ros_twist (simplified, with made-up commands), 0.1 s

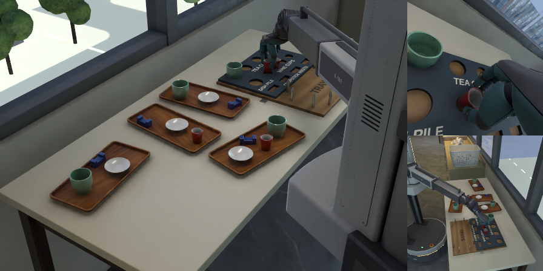R 848 -282 883, -1 -2 -100, 99 -13 -1, 28, tips 15 26 122, 24 69 123, 6 69 123, -8 28 64, -17 31 56. Base. Camera -565 811 1755, 72 -42 -56, -51 -86 -2

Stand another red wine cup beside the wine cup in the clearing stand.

twist: {linear: {x: 0.008, y: 0.000, z: -0.023}, angular: {x: 0.00, y: 0.00, z: 0.00}}
gripper: {position: 0.013}
thumb: {thumb_x: 0.000, thumb_y: 0.000, thumb_z: 0.000}
index: {index_x: 0.000, index_y: 0.000, index_z: 0.000}
middle: {middle_x: 0.000, middle_y: 0.000, middle_z: 0.000}
ring: {ring_x: 0.000, ring_y: 0.000, ring_z: 0.000}
little: {little_x: 0.000, little_y: 0.000, little_z: 0.000}
cmd_vel: {linear: {x: 0.000, y: 0.000}, angular: {z: 0.00}}
